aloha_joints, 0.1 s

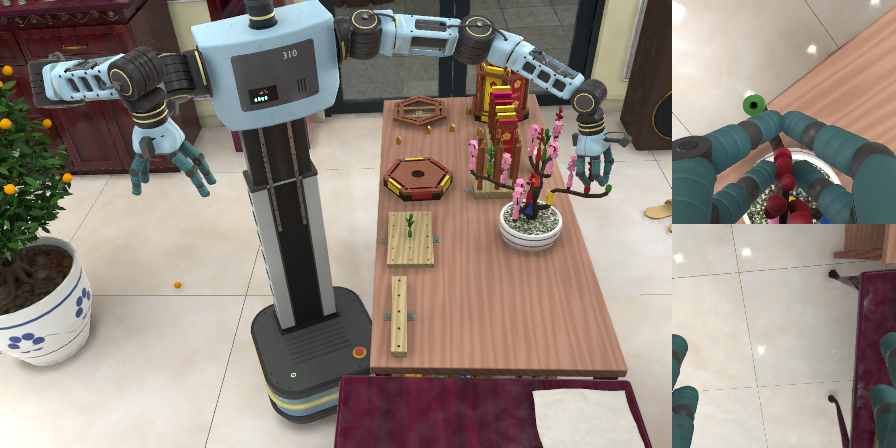R joints 130 56 -107 95 113 -105 -23, 455 -286 570, 0 0 -100, 47 88 0, 112, tips 19 -66 131, 19 66 131, -19 66 131, -19 -66 131. L joints 67 75 -90 44 106 -55 83, 441 701 247, 25 11 -96, 47 -88 2, 0, tips 18 5 130, 19 -8 130, -19 -11 132, -19 12 131. Torso joints 868. Base. Camera 1421 -239 1197, -74 19 -64, 33 94 -9
[1.166, 1.313, -1.579, 0.764, 1.855, -0.952, 1.444, 0.00, 0.018, 0.005, 0.130, 0.019, -0.008, 0.130, -0.019, -0.011, 0.132, -0.019, 0.012, 0.131, 2.276, 0.982, -1.874, 1.664, 1.981, -1.826, -0.402, 1.00, 0.019, -0.066, 0.131, 0.019, 0.066, 0.131, -0.019, 0.066, 0.131, -0.019, -0.066, 0.131, 0.868, 0.000, 0.000, 0.000]

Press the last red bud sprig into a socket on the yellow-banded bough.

[1.119, 1.263, -1.571, 0.689, 1.899, -0.928, 1.402, 0.00, 0.018, 0.003, 0.129, 0.019, -0.005, 0.129, -0.019, -0.005, 0.130, -0.019, 0.006, 0.129, 2.276, 0.980, -1.874, 1.662, 1.981, -1.825, -0.401, 1.00, 0.019, -0.066, 0.131, 0.019, 0.066, 0.131, -0.019, 0.066, 0.131, -0.019, -0.066, 0.131, 0.868, 0.000, 0.000, 0.000]
